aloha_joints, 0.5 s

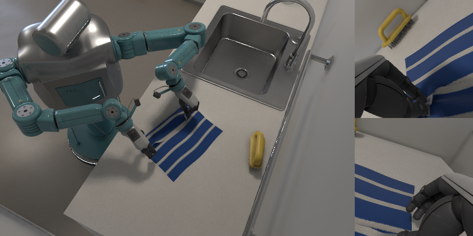R joints 116 -9 -91 76 -120 65 -91, 563 208 45, 5 33 -94, 98 19 12, 31, tips 14 23 124, 22 70 126, 4 68 125. L joints -49 94 81 136 63 -101 88, 448 411 31, 3 2 -100, -71 -70 -4, 0, tips 16 -37 125, 22 -50 126, 3 -44 124. Torso joints 165. Camera 1051 122 1109, -47 19 -86, 33 94 3
[-0.863, 1.647, 1.409, 2.370, 1.099, -1.760, 1.543, 0.00, 0.016, -0.037, 0.125, 0.022, -0.050, 0.126, 0.003, -0.044, 0.124, 2.030, -0.160, -1.584, 1.330, -2.097, 1.136, -1.588, 0.32, 0.014, 0.023, 0.124, 0.022, 0.070, 0.126, 0.004, 0.068, 0.125, 0.165]

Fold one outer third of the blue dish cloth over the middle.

[-0.863, 1.647, 1.409, 2.370, 1.099, -1.761, 1.543, 0.00, 0.018, -0.069, 0.110, 0.018, -0.030, 0.116, 0.005, -0.037, 0.120, 1.999, -0.143, -1.593, 1.333, -2.062, 1.098, -1.672, 0.34, 0.015, 0.023, 0.125, 0.022, 0.070, 0.126, 0.004, 0.070, 0.125, 0.165]
